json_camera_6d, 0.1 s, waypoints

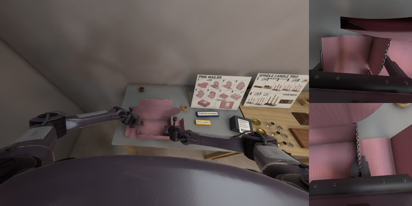R 128 189 835, 1 -1 100, 100 3 -1, 2. L -150 175 849, 11 37 92, 99 -1 -11, 110. Base. Camera 824, 0 -56 -83
{"right": {"position": [0.128, 0.189, 0.835], "rotation": [0.028, -1.000, -0.012, 1.000, 0.028, -0.014], "gripper": 0.002}, "left": {"position": [-0.150, 0.175, 0.849], "rotation": [0.031, -0.929, 0.368, 0.993, -0.012, -0.113], "gripper": 0.110}, "base": [0.000, 0.000, 0.000]}

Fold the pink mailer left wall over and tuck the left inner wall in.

{"right": {"position": [0.129, 0.190, 0.838], "rotation": [0.017, -1.000, -0.016, 1.000, 0.017, -0.011], "gripper": 0.000}, "left": {"position": [-0.144, 0.171, 0.845], "rotation": [0.030, -0.929, 0.368, 0.989, -0.025, -0.142], "gripper": 0.110}, "base": [0.000, 0.000, -0.001]}
